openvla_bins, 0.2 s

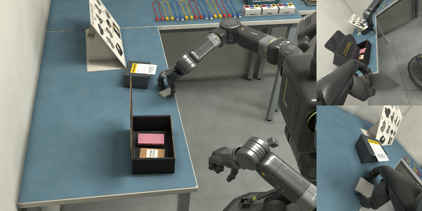R 41 -71 1885, -1 77 64, -59 -52 62, 61, tips 15 9 125, 24 85 126, 6 85 125, -10 40 66, -21 39 60. L 211 218 1316, -1 77 64, 54 55 -65, 30, tips 15 -24 124, 24 -69 125, 7 -69 125, -10 -40 66, -22 -39 59. Base. Camera 1175, 1 -77 -64

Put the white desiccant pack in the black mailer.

128 132 131 128 128 128 164 128 128 128 128 128 128 128 128 128 128 128 128 128 128 128 128 128 128 128 128 128 80 128 128 128 128 128 128 128 128 128 128 128 128 128 128 128 128 128 128
